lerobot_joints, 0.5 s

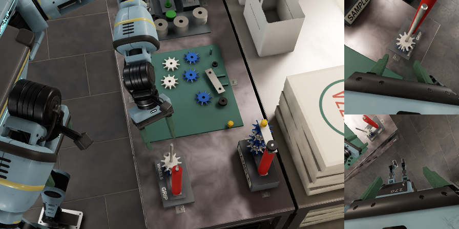R joints 141 33 -71 104 128 -115 84, 336 -145 403, 0 1 -100, 0 -100 -1, 110. L joints 124 42 -117 118 -106 42 35, 492 107 79, 36 -40 -84, -75 -67 0, 68. Torso joints 467. Base. Camera 658 -548 1334, -10 51 -86, 98 21 0
{"right_j1.pos": 140.5, "right_j2.pos": 33.4, "right_j3.pos": -70.9, "right_j4.pos": 104.1, "right_j5.pos": 128.4, "right_j6.pos": -115.1, "right_j7.pos": 84.4, "right_grip.pos": 100, "left_j1.pos": 124.0, "left_j2.pos": 42.3, "left_j3.pos": -116.7, "left_j4.pos": 117.5, "left_j5.pos": -106.2, "left_j6.pos": 42.0, "left_j7.pos": 34.8, "left_grip.pos": 62, "t1.pos": 466.5, "forward.pos": 0.0, "left.pos": 0.0, "turn_left.pos": 0.0}

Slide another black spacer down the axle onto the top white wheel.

{"right_j1.pos": 140.2, "right_j2.pos": 33.5, "right_j3.pos": -71.1, "right_j4.pos": 104.2, "right_j5.pos": 128.2, "right_j6.pos": -114.9, "right_j7.pos": 84.3, "right_grip.pos": 100, "left_j1.pos": 125.2, "left_j2.pos": 62.9, "left_j3.pos": -122.8, "left_j4.pos": 124.4, "left_j5.pos": -103.5, "left_j6.pos": 39.8, "left_j7.pos": 17.4, "left_grip.pos": 62, "t1.pos": 467.9, "forward.pos": 0.0, "left.pos": 0.0, "turn_left.pos": 0.0}
